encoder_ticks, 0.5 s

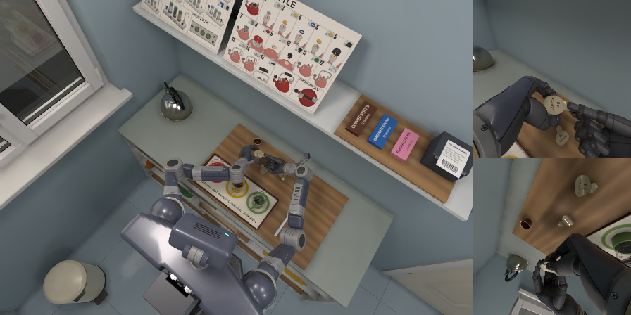R joints 1 67 -41 37 87 -76 108, 637 101 996, 0 100 0, 0 0 -100, 0, tips 14 42 125, 17 54 126, 6 44 67, -10 40 60, -21 40 54. L joints 39 61 -83 99 7 -77 125, 622 141 985, 60 -38 -70, -59 -80 -6, 31, tips 14 -22 124, 23 -68 126, 6 -68 125, -10 -43 56, -22 -41 51. Torso joints 579. Base. Camera -9 -112 2347, 36 22 -91, 61 -79 5
2062,2805,1583,2471,3034,1181,3278,0,14,42,125,17,54,126,6,44,67,-10,40,60,-21,40,54,2488,2738,1103,3178,2132,1166,3475,31,14,-22,124,23,-68,126,6,-68,125,-10,-43,56,-22,-41,51,579,0,0,2048

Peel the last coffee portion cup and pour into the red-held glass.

2062,2810,1584,2479,3032,1177,3292,0,19,74,110,23,21,109,6,44,63,-11,42,57,-21,41,51,2488,2738,1103,3177,2132,1166,3475,17,17,-46,118,22,-56,122,6,-57,121,-11,-44,55,-22,-41,51,579,0,0,2048
